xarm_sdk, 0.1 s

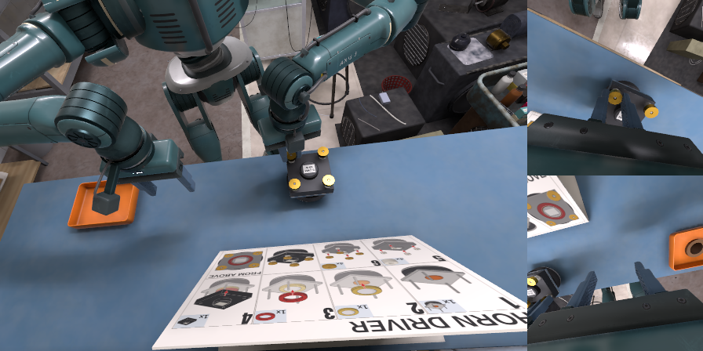R 426 -189 164, 0 -1 -100, -36 -93 1, 68. L 430 65 90, 0 0 -100, 16 99 0, 22. Base. Camera 705 -56 587, -45 8 -89, 41 90 -13
right.set_servo_cartesian([426.1, -188.9, 163.7, 179.6, -0.4, -20.8])
right.set_gripper_position(523)
left.set_servo_cartesian([430.1, 64.6, 90.2, -179.9, -0.3, 170.8])
left.set_gripper_position(172)
base.move(0.0, 0.0, 0.0)

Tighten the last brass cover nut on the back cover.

right.set_servo_cartesian([425.9, -189.0, 163.3, 179.6, -0.4, -20.9])
left.set_servo_cartesian([430.0, 64.8, 90.3, -179.6, 0.1, 142.8])
left.set_gripper_position(111)
base.move(-0.1, 0.0, 0.0)
